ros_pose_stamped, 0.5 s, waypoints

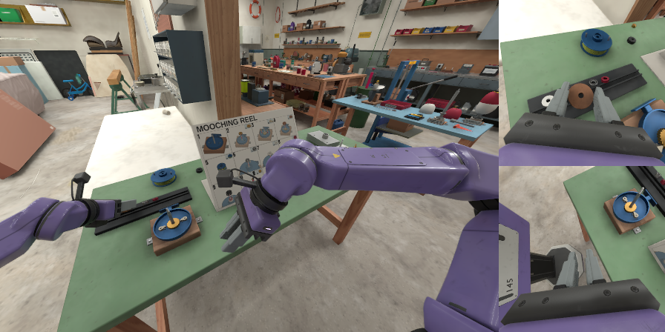R 333 -28 162, -1 58 -81, 100 1 0, 18. L 605 292 67, 74 -20 -64, -26 -97 0, 46. Base. Camera 135 -21 495, 79 -20 -58, -25 -97 0
right_pose: {position: {x: 0.3333, y: -0.0277, z: 0.1621}, orientation: {x: -0.669, y: -0.677, z: -0.215, w: 0.220}}
right_gripper: {position: 0.0183}
left_pose: {position: {x: 0.6050, y: 0.2921, z: 0.0669}, orientation: {x: 0.899, y: -0.120, z: 0.418, w: 0.054}}
left_gripper: {position: 0.0462}
base: {forward: 0.0000, left: 0.0000, turn_left: 0.000}

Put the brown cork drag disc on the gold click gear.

right_pose: {position: {x: 0.3331, y: -0.0278, z: 0.1622}, orientation: {x: -0.669, y: -0.677, z: -0.214, w: 0.219}}
left_pose: {position: {x: 0.4836, y: 0.1524, z: 0.1444}, orientation: {x: 0.851, y: -0.316, z: 0.394, w: 0.146}}
left_gripper: {position: 0.0384}
